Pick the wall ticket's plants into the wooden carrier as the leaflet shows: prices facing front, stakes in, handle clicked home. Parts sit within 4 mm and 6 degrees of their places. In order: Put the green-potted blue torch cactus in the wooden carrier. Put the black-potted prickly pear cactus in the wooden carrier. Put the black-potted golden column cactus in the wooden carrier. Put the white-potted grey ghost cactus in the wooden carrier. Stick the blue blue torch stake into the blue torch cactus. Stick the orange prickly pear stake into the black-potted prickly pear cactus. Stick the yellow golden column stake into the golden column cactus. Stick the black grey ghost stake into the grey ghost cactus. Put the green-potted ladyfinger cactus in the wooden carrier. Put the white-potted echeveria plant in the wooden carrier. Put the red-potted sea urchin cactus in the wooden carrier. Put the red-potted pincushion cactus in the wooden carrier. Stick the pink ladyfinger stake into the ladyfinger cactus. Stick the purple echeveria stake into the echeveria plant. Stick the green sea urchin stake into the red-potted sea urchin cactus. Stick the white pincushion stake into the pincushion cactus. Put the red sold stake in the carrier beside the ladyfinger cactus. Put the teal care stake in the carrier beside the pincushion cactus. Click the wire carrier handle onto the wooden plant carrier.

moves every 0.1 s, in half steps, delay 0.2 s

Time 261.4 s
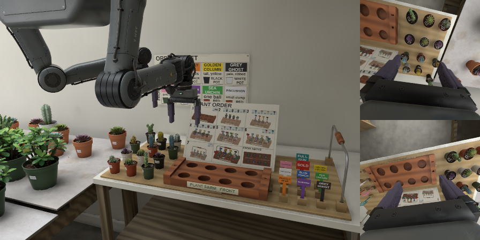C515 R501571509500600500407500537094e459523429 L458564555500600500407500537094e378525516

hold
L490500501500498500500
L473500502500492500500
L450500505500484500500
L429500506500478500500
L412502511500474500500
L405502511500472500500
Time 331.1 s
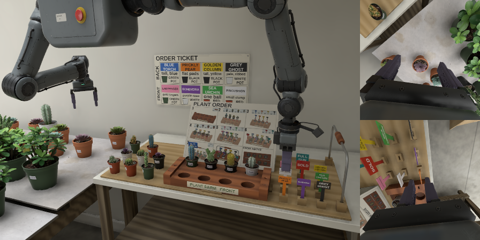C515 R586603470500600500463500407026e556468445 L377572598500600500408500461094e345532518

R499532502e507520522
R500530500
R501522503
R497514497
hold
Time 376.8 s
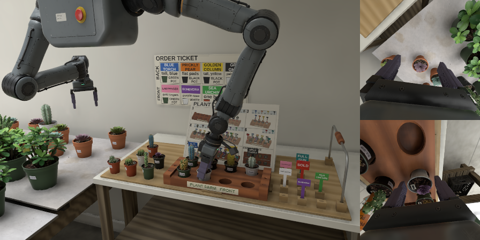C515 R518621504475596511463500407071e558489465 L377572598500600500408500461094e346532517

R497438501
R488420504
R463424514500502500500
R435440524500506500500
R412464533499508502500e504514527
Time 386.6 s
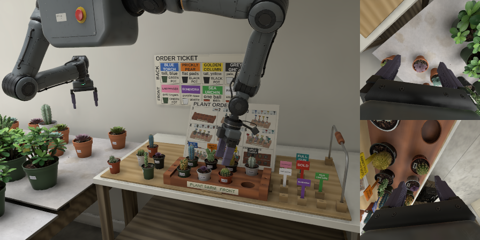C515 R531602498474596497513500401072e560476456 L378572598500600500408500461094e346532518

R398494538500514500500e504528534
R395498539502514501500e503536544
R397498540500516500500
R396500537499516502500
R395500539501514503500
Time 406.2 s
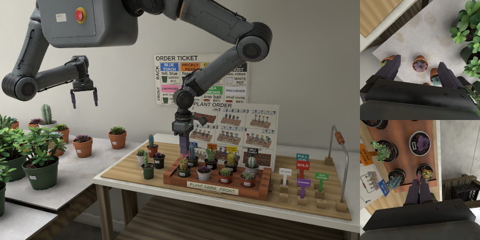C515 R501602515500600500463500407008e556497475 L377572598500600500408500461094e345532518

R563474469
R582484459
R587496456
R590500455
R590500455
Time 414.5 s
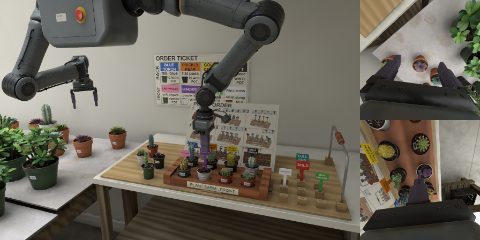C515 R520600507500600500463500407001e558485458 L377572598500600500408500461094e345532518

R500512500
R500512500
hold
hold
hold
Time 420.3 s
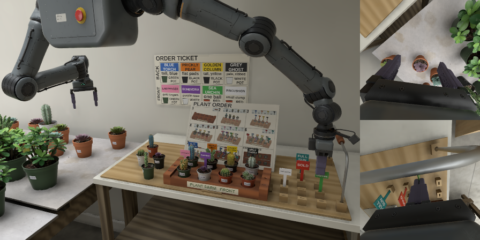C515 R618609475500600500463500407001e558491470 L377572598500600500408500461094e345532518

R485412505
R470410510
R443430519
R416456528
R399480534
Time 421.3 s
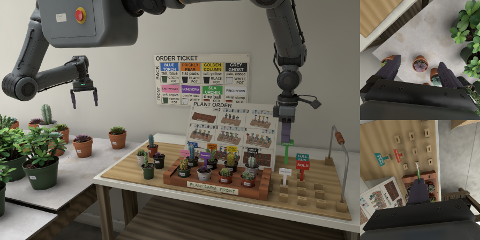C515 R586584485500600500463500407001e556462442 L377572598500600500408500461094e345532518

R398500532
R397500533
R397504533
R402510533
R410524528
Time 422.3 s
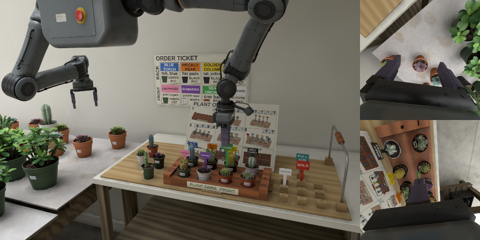C515 R539592500500600500463500407001e557471448 L377572598500600500408500461094e345532518

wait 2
R500502500
R500506500
R500510500e503502508
R501512498e505500510
R502512501e502504505
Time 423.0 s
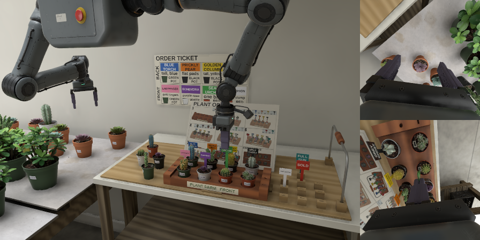C515 R538595500500600500463500407001e558473449 L377572598500600500408500461094e345532518

R500512500
R498510499
R500510500
R500512500
R500512500
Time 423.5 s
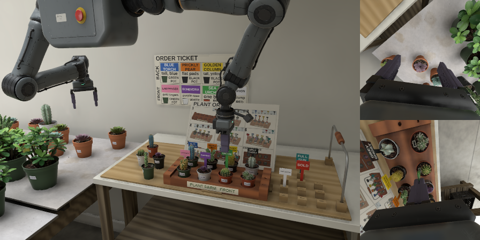C515 R539598500500600500463500407001e558474450 L377572598500600500408500461094e345532518

R500510500
R500510500
R500512500
R500512500
R500510500
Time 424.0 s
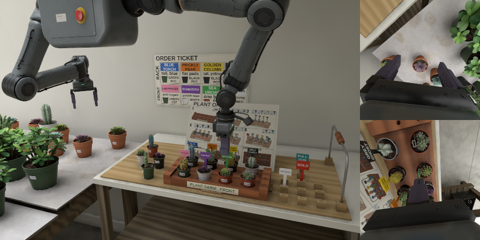C515 R539601500500600500463500407001e558476452 L377572598500600500408500461094e345532518

R500508500
hold
hold
hold
R500500500500500500510
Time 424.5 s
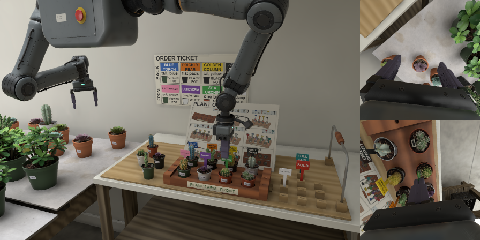C515 R539603500500600500463500407001e558478453 L377572598500600500408500461094e345532518

R500500500500500500508
hold
hold
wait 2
R503492499
R509478499
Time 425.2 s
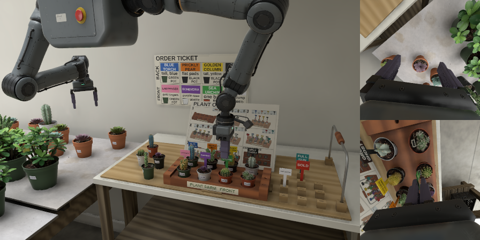C515 R539603500500600500463500407008e558478453 L377572598500600500408500461094e345532518

R526468493502502501518
R555468485502500505500
R577476478503500508500
R590486477505500510500
R593494476504500512500
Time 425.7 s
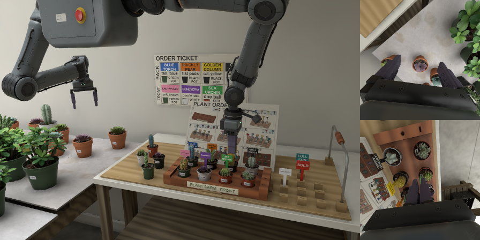C515 R550596497497600502463500407010e557470447 L377572598500600500408500461094e345532518

R595498476506500513500
R595500474506500513500
R595500474504500512500
R592506477504500512500
R584514476505500510500
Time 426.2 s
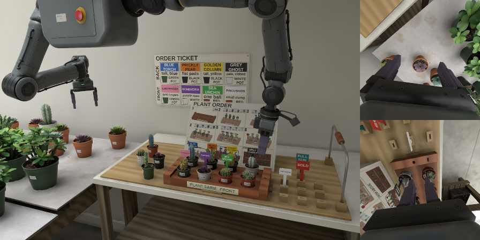C515 R576596490484599506463500407026e557469448 L377572598500600500408500461094e345532518

R567522481502500505500
R542526490
R519524496500500500500
hold
hold
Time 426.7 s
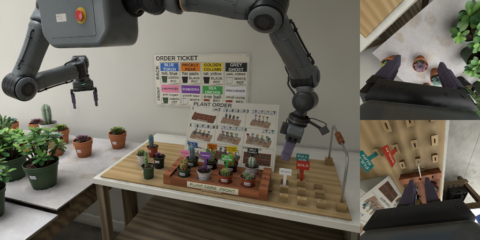C515 R591601486479597509463500407026e559478456 L377572598500600500408500461094e345532518

hold
hold
R500516500
R501530498
R498536499
R498536499
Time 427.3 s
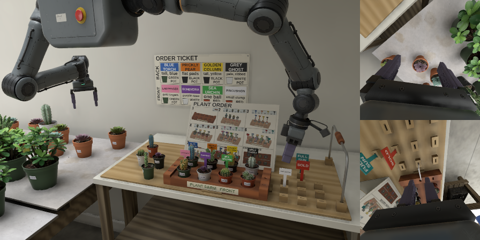C515 R591604486479597509463500407026e559481458 L377572598500600500408500461094e345532518

R500534500e498522521
R501526498e499516519
R502514501
hold
hold
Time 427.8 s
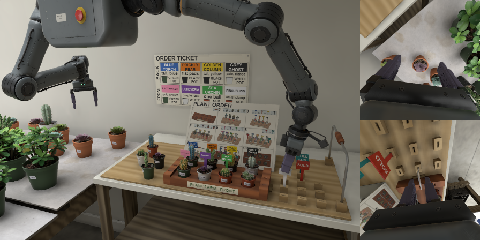C515 R591612486479597509463500407026e559486462 L377572598500600500408500461094e345532518

R500500500500498500474
R500500500
R499500502500500500500
hold
hold
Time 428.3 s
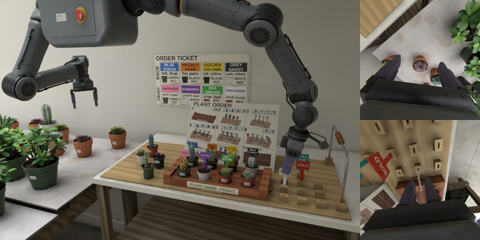C515 R591613485479597508463500407026e559486463 L377572598500600500408500461094e345532518

hold
hold
hold
R501496498
R501482498
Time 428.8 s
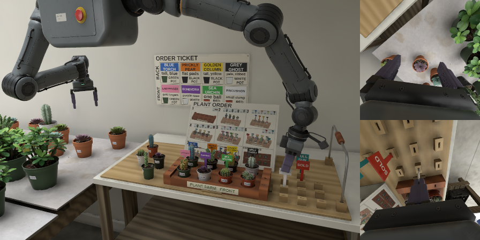C515 R591613486479597509463500407001e559486463 L377572598500600500408500461094e345532518

R501464498
R498442499
R491428501
R469424508
R441430514
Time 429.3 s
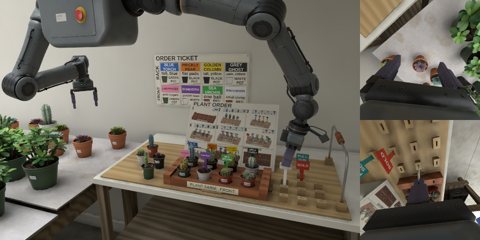C515 R591603485479598508463500407001e559477455 L377572598500600500408500461094e346532518

R417454520
R404480521
R400498522
R410508517
R439518509
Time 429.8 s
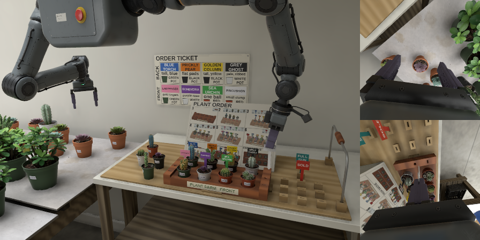C515 R571590490480598508463500407001e556465444 L377572598500600500408500461094e346532518

R469524503
R487516499
hold
hold
hold
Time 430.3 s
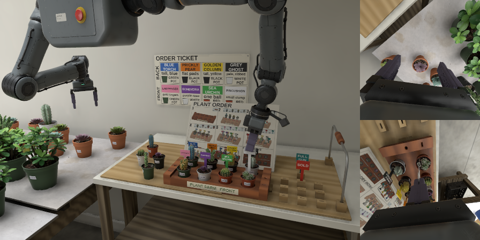C515 R559594492479597508463500407001e556466444 L377572598500600500408500461094e345532518

hold
R500504500
R501510498
R501512498
R500512500
R500512500
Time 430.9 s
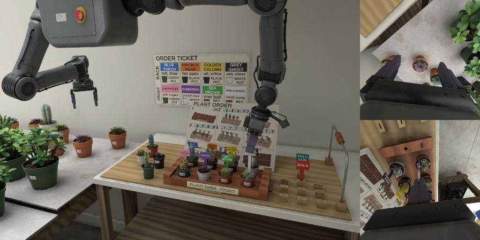C515 R559596491479597508463500407001e556467445 L377572598500600500408500461094e345532518

R500512500
R500510500
R500510500
R500512500
R500512500
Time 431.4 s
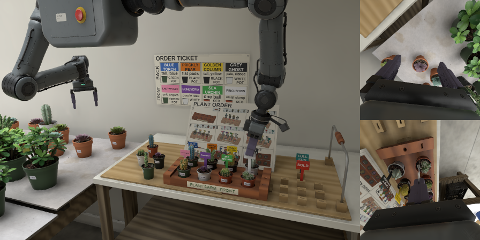C515 R559599491479597508463500407001e557469446 L377572598500600500408500461094e345532518

R500510500
R500510500
R500512500
R500512500
R500510500
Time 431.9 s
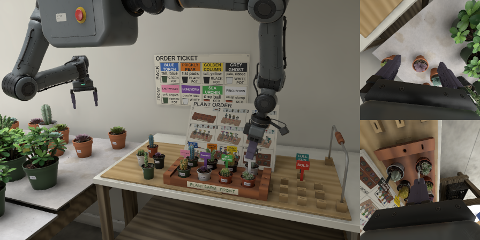C515 R560602492479597508463500407001e557471447 L377572598500600500408500461094e345532518

R500506500
hold
hold
R502500501500500500510
R502500501500500500508
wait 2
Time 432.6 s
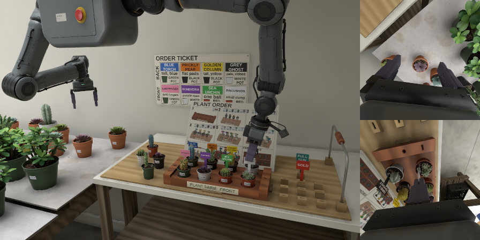C515 R560603492479597508463500407001e557472449 L377572598500600500408500461094e345532518

hold
hold
R500498500
R500486500
R506470500500500500518
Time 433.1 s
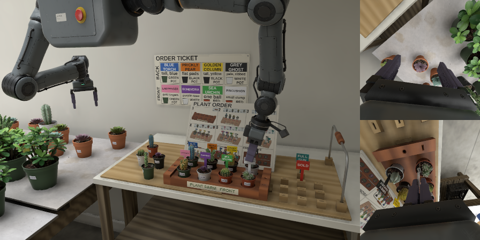C515 R560603492479597508463500407008e557472448 L377572598500600500408500461094e345532518

R534468500499500497500
R563476503497500492500
R585486507495500490500
R595496509495500490500
R602500509496500488500
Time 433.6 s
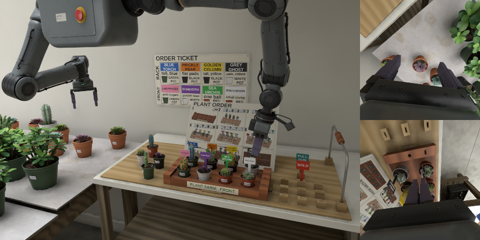C515 R569597492483598507463500407015e558470448 L377572598500600500408500461094e345532518

R602500507494500487500
R600500506494500487500e510520540
R600502508494500487500e511522549
R593508508496500488500
R580518505495500490500
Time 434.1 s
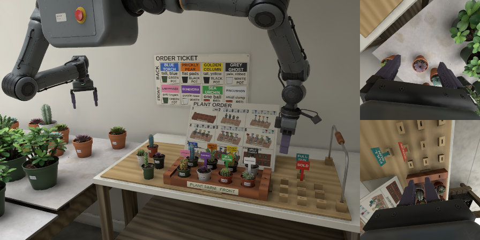C515 R597597494494600503463500407026e561476459 L377572598500600500408500461094e345532518

R547526501
R518530503
R503522499
hold
hold
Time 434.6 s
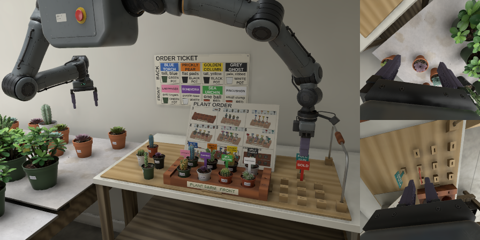C515 R612602495499600500463500407026e561484470 L377572598500600500408500461094e345532518

R502500501501500498500
hold
hold
R499514497
R500528496
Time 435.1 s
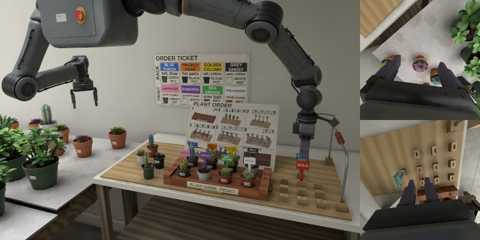C515 R612603495500600500463500407026e561484469 L377572598500600500408500461094e345532518

R499532497
R500528500
R500516500
R500506500
hold
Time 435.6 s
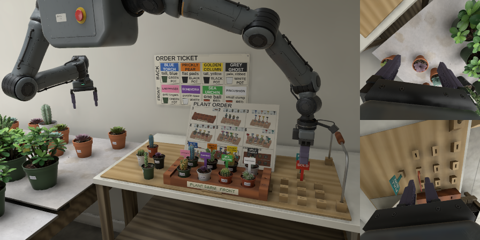C515 R612610495500600500463500407026e560490473 L377572598500600500408500461094e345532518

R500500500500500500474
hold
hold
hold
hold
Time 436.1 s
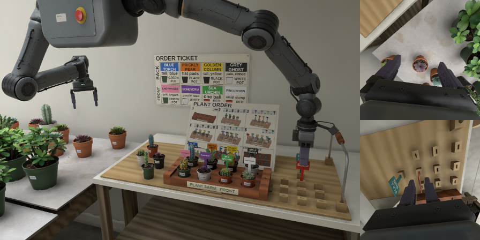C515 R612610495500600500463500407011e560490473 L377572598500600500408500461094e345532518

hold
R498498499
R498482499
R499464497
R498444495
